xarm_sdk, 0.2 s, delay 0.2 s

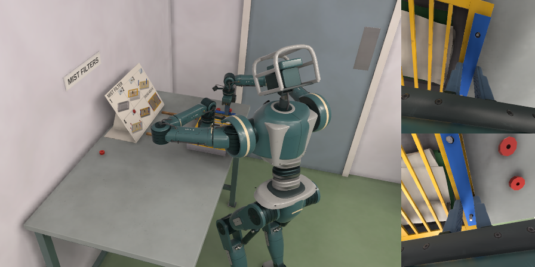R 539 -64 55, 0 0 -100, 71 -70 0, 21. L 332 189 66, -1 1 -100, -71 71 1, 21. Base. Camera -978 972 1171, 71 -41 -57, -48 -88 2
right.set_servo_cartesian([539.1, -63.6, 54.9, 179.9, -0.1, 45.3])
right.set_gripper_position(163)
left.set_servo_cartesian([332.3, 189.3, 66.5, 179.5, 0.0, -135.0])
left.set_gripper_position(163)
base.move(0.0, 0.0, 0.0)

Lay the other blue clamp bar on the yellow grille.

right.set_servo_cartesian([539.0, -63.7, 54.9, 179.9, -0.1, 45.3])
right.set_gripper_position(96)
left.set_servo_cartesian([332.2, 189.3, 56.2, 179.5, 0.0, -135.0])
left.set_gripper_position(89)
